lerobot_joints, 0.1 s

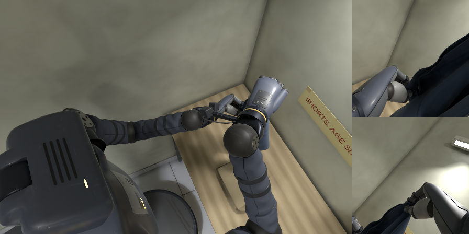R joints 58 10 -36 119 14 -85 28, 575 4 1352, 61 20 -76, 69 34 64, 0, tips 17 39 125, 22 54 127, 3 48 126, -12 47 122, -28 49 109. L joints 20 12 -33 117 -12 -65 106, 595 43 1147, 61 -67 -42, -74 -67 0, 0, tips 15 -38 125, 21 -51 126, 2 -48 126, -12 -47 122, -27 -49 110. Torso joints 849. Base. Camera 204 -183 1916, 19 42 -89, 82 -56 -9
{"right_j1.pos": 57.6, "right_j2.pos": 10.0, "right_j3.pos": -36.1, "right_j4.pos": 119.2, "right_j5.pos": 14.0, "right_j6.pos": -85.4, "right_j7.pos": 28.2, "right_grip.pos": 0, "right_thumb_x.pos": 16.8, "right_thumb_y.pos": 39.4, "right_thumb_z.pos": 125.3, "right_index_x.pos": 22.0, "right_index_y.pos": 54.2, "right_index_z.pos": 126.7, "right_middle_x.pos": 3.3, "right_middle_y.pos": 48.1, "right_middle_z.pos": 126.1, "right_ring_x.pos": -12.5, "right_ring_y.pos": 47.4, "right_ring_z.pos": 122.0, "right_little_x.pos": -27.5, "right_little_y.pos": 48.7, "right_little_z.pos": 109.2, "left_j1.pos": 20.5, "left_j2.pos": 12.5, "left_j3.pos": -32.6, "left_j4.pos": 116.8, "left_j5.pos": -11.5, "left_j6.pos": -64.7, "left_j7.pos": 106.2, "left_grip.pos": 0, "left_thumb_x.pos": 14.8, "left_thumb_y.pos": -38.4, "left_thumb_z.pos": 125.1, "left_index_x.pos": 21.1, "left_index_y.pos": -51.3, "left_index_z.pos": 126.0, "left_middle_x.pos": 2.0, "left_middle_y.pos": -47.9, "left_middle_z.pos": 125.8, "left_ring_x.pos": -12.5, "left_ring_y.pos": -46.8, "left_ring_z.pos": 121.8, "left_little_x.pos": -27.1, "left_little_y.pos": -48.9, "left_little_z.pos": 109.5, "t1.pos": 849.4, "forward.pos": 0.0, "left.pos": 0.0, "turn_left.pos": 0.0}

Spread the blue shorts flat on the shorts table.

{"right_j1.pos": 57.7, "right_j2.pos": 10.0, "right_j3.pos": -36.1, "right_j4.pos": 119.2, "right_j5.pos": 14.0, "right_j6.pos": -85.5, "right_j7.pos": 28.2, "right_grip.pos": 0, "right_thumb_x.pos": 19.7, "right_thumb_y.pos": 77.6, "right_thumb_z.pos": 105.0, "right_index_x.pos": 19.2, "right_index_y.pos": 31.8, "right_index_z.pos": 116.8, "right_middle_x.pos": 5.4, "right_middle_y.pos": 36.9, "right_middle_z.pos": 119.7, "right_ring_x.pos": -12.5, "right_ring_y.pos": 47.4, "right_ring_z.pos": 122.0, "right_little_x.pos": -27.5, "right_little_y.pos": 49.5, "right_little_z.pos": 109.1, "left_j1.pos": 21.3, "left_j2.pos": 12.8, "left_j3.pos": -32.8, "left_j4.pos": 117.0, "left_j5.pos": -10.4, "left_j6.pos": -65.4, "left_j7.pos": 105.2, "left_grip.pos": 0, "left_thumb_x.pos": 20.0, "left_thumb_y.pos": -75.8, "left_thumb_z.pos": 105.5, "left_index_x.pos": 18.8, "left_index_y.pos": -28.6, "left_index_z.pos": 115.0, "left_middle_x.pos": 5.4, "left_middle_y.pos": -37.5, "left_middle_z.pos": 119.7, "left_ring_x.pos": -12.5, "left_ring_y.pos": -47.6, "left_ring_z.pos": 121.9, "left_little_x.pos": -27.1, "left_little_y.pos": -49.3, "left_little_z.pos": 109.5, "t1.pos": 849.4, "forward.pos": 0.0, "left.pos": 0.0, "turn_left.pos": 0.0}
